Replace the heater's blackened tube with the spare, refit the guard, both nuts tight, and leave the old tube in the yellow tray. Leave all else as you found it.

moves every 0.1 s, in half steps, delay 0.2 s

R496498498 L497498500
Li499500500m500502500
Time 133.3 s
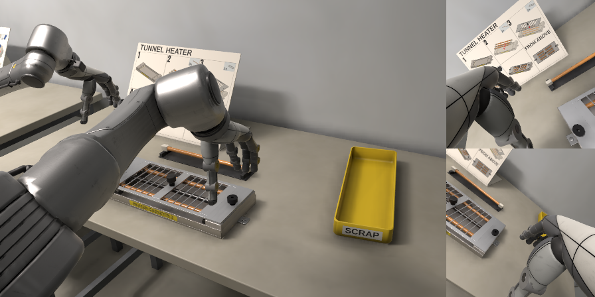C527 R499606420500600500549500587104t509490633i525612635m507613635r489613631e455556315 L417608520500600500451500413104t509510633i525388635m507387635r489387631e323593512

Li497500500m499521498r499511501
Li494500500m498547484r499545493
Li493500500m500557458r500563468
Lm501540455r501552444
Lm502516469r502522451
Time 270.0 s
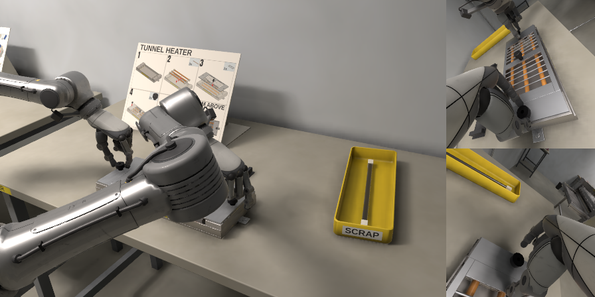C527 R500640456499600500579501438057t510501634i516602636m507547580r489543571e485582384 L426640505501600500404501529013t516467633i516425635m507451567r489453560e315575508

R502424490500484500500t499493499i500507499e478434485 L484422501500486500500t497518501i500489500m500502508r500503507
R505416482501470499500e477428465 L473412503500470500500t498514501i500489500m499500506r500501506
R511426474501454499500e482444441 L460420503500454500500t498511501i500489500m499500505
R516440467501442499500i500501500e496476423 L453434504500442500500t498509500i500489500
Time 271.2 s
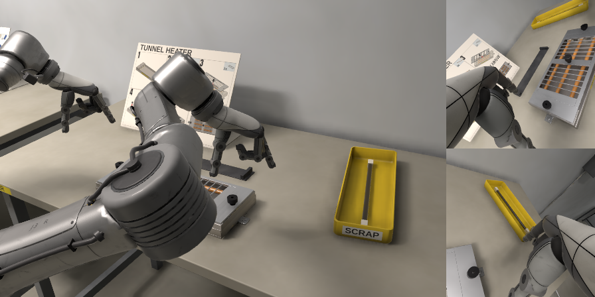C527 R508612443499600500598501520073t509490633i516612634m507547580r489543571e481571347 L409610507501600500410501456072t509508633i516388634m506453580r489456571e298542490

R500492494500490500500
L497498500500500500500
hold
hold
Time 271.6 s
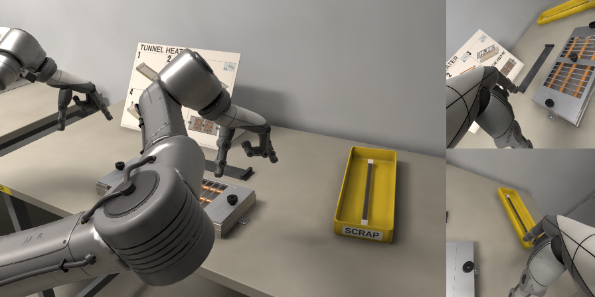C527 R510610442499600500594501533073t509490633i516612634m507547580r489543571e481572344 L409609507500600500411500454073t509510633i516388634m506453580r489456571e298542489

hold
hold
hold
hold
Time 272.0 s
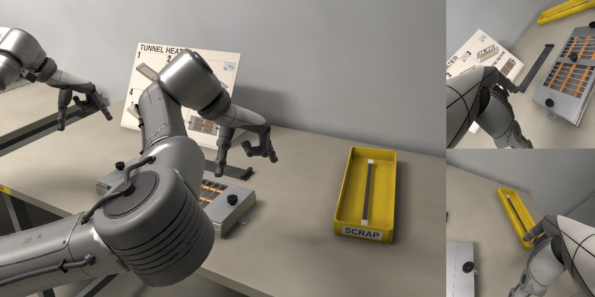C527 R510610442499600500594501533073t509490633i516612634m507547580r489543571e481572343 L409609507500600500411500454073t509510633i516388634m506453580r489456571e298542489

hold
hold
hold
hold
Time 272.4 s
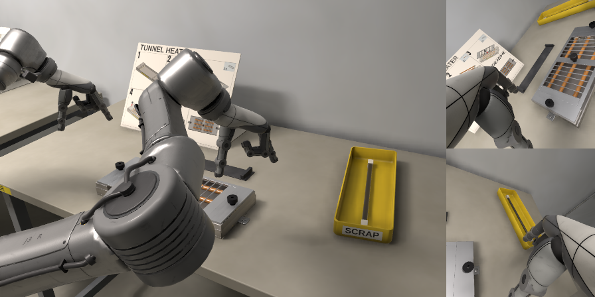C527 R510610442499600500594501533073t509490633i516612634m507547580r489543571e481572344 L409609507500600500411500454073t509510633i516388634m506453580r489456571e298542489

done
